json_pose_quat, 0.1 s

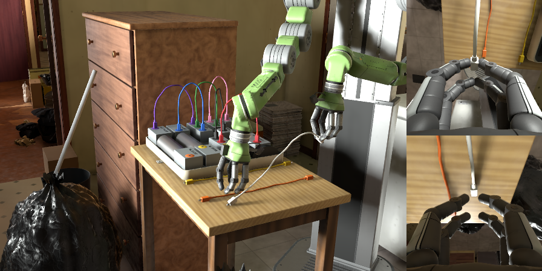R 640 -161 60, 16 -9 -98, 48 88 0, 14, tips 19 -15 146, 18 15 147, -18 15 146, -18 -15 147. L 316 5 169, 13 -7 -99, -46 -89 0, 8, tips 19 12 146, 18 -12 146, -18 -4 143, -18 6 144. Base. Camera 1714 471 636, -79 -53 -31, -56 83 0
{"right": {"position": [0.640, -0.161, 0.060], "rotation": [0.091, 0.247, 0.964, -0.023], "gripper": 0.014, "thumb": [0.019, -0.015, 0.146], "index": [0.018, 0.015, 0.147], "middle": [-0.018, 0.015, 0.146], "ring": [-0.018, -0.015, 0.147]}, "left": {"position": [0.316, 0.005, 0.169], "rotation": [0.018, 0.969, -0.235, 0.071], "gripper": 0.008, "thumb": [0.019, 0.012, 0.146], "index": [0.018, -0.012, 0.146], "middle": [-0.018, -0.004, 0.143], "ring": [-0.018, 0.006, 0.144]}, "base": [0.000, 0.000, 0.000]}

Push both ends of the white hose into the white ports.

{"right": {"position": [0.637, -0.159, 0.046], "rotation": [0.099, 0.242, 0.965, -0.023], "thumb": [0.019, -0.016, 0.147], "middle": [-0.018, 0.014, 0.146]}, "left": {"gripper": 0.000, "thumb": [0.019, -0.005, 0.138], "index": [0.018, 0.013, 0.133], "middle": [-0.018, 0.012, 0.134], "ring": [-0.018, -0.012, 0.134]}}
